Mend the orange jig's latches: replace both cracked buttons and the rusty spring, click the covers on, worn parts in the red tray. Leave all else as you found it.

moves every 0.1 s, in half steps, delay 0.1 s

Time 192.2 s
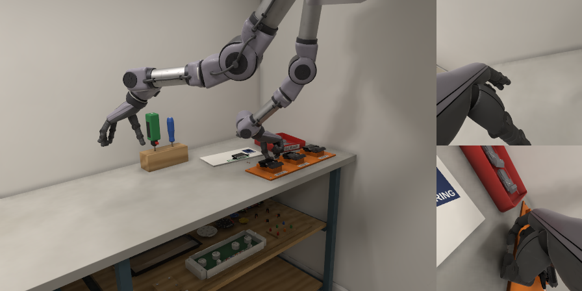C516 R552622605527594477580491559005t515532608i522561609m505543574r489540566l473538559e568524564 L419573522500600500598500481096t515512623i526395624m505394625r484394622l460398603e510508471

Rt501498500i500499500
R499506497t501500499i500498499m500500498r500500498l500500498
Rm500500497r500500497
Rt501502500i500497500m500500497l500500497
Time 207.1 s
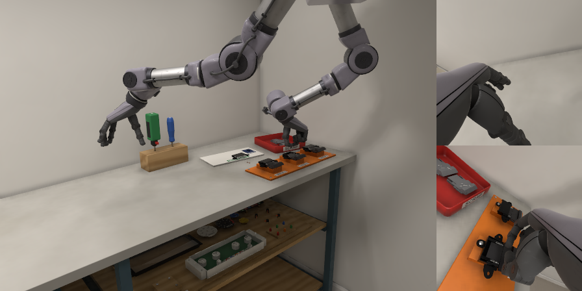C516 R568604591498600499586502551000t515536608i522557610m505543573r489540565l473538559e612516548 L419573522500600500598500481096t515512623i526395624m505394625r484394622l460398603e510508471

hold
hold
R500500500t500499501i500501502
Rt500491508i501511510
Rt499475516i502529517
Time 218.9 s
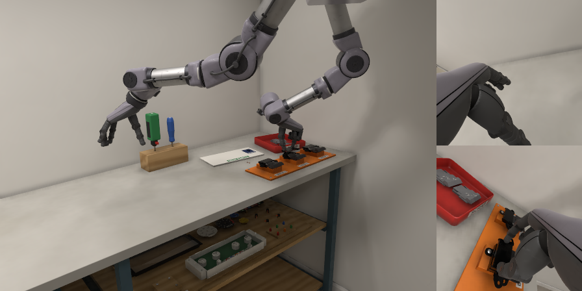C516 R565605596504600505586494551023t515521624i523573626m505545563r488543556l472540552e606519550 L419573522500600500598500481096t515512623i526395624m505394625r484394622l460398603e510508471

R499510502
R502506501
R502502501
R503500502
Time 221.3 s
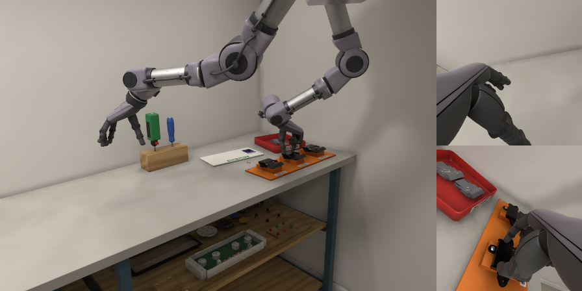C516 R565607596500600502586499551023t515521625i523575626m505543574r489540566l473538560e606519551 L419573522500600500598500481096t515512623i526395624m505394625r484394622l460398603e510508471

R504486500498502499500i500499499
R503490499t500498500
R500496500497500501500
hold
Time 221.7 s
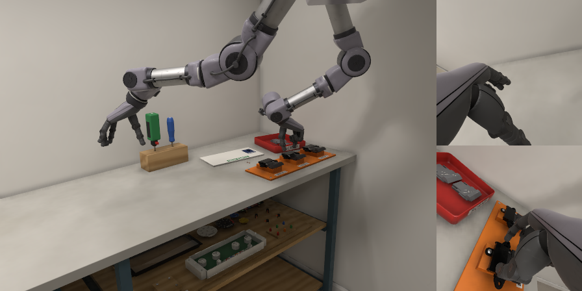C516 R566605596500600501586499550026t516519624i523576625m505543574r489540566l473538560e608518552 L419573522500600500598500481096t515512623i526395624m505394625r484394622l460398603e510508471

R502500501500500500500
R500500500t499500500
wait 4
R505502496
R507504493499500502500t500504500i499497500
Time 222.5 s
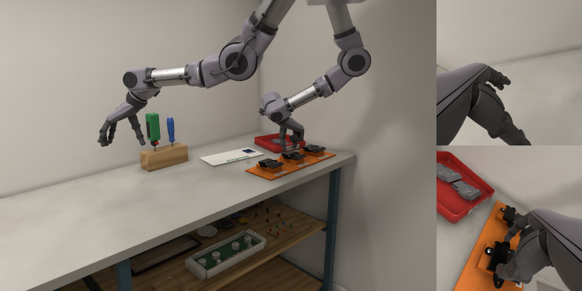C516 R566605596500600501586499550026t515518624i523576625m505543574r489540566l473538560e608518552 L419573522500600500598500481096t515512623i526395624m505394625r484394622l460398603e510508471

R506504494t500507500i499493500
Rt500510500i499490500
Rt500510500i499489500
Rt501503499i500497499m500500499r500500499
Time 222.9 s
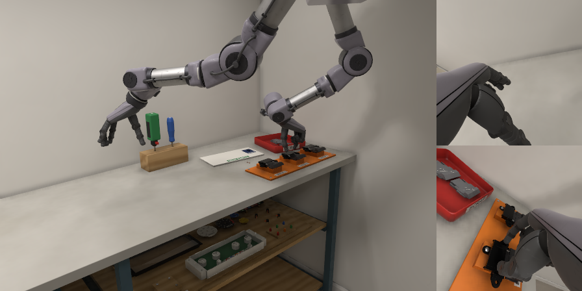C516 R567606595500600500586500550017t515524624i522569625m505543574r489540566l473538560e609518551 L419573522500600500598500481096t515512623i526395624m505394625r484394622l460398603e510508471

Rt500499500i500501500m500501500r500500499
Rt500501500i500499500m500501500r500499500
Rt500501500i500499500m500500501r500500501
Rt501507498i500493498m500500498r500500499l500500499
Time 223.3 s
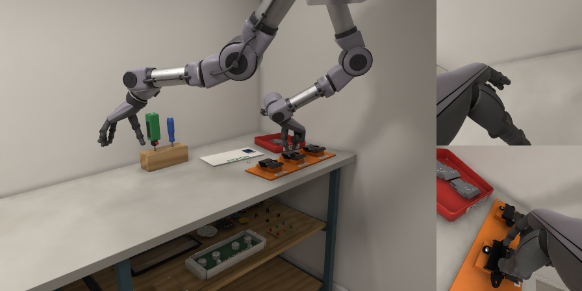C516 R567606595500600500586500550012t515528624i522566625m505544574r489540566l473538560e609518551 L419573522500600500598500481096t515512623i526395624m505394625r484394622l460398603e510508471

Rt500501500i500499500m500499500r500501500l500500499
R500504500i500501500l500501500
R500510500t500503500i500498500m500500499r500500499l500500499
R500516500t500499501i500500501m500500501r500500501l500500501
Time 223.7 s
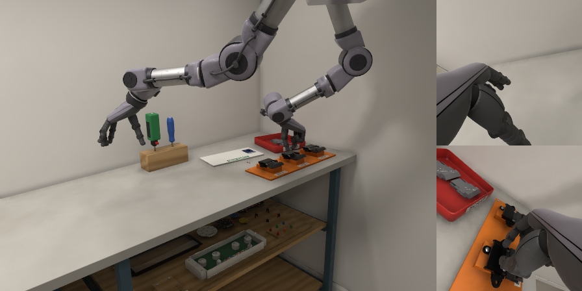C516 R567606595500600500586500550007t515531624i522563625m505543574r489540566l473538559e609518551 L419573522500600500598500481096t515512623i526395624m505394625r484394622l460398603e510508471

R500520500t500501500i500499500m500501500r500499500
R500520500t500506499i499495499m500500499r500500499l500500499
R499526497t501512497i499490497m500500497r500500497l500500497
R502530497t502513497i499490497m500500497
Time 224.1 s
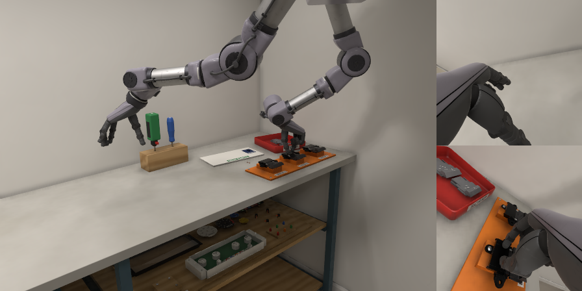C516 R567608596499600501586500550004t514532624i522560624m505544574r489540566l473538559e607518551 L419573522500600500598500481096t515512623i526395624m505394625r484394622l460398603e510508471

R507532497m500500497r500500497l500500498
R513532499t503493503i501509503m500500503r500500503l500500503
Rt503490504l500500503
R516524498t503488505
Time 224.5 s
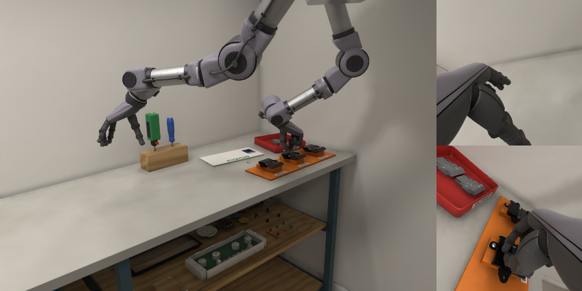C516 R565609595498600500586502551000t511540621i521552622m505544571r489540563l473538557e607518551 L418573522500600500598500481096t515512623i526395624m505394625r484394622l460398603e510508471

R512512496t504489505i501511504r500500501
R510502495t506489504i501510503
R505496496t506489503i501509503
R501494498
